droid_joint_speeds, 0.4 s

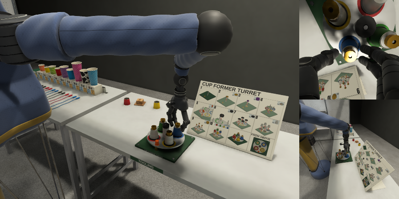R joints 97 63 -120 105 -67 -3 64, 667 -488 106, -1 1 -100, 40 92 1, 49, tips 0 -36 177, 15 35 179, -15 35 178. Torso joints 836. Base. Camera -248 -944 710, 75 53 -40, 57 -82 -2

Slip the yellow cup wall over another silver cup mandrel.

[0.13, -0.07, 0.09, 0.02, -0.18, 0.11, 0.10, 0.68, 0.000, 0.000, 0.000, 0.000, 0.000, 0.000, 0.000, 0.000, 0.000, 0.009, 0.000, 0.000, 0.002]
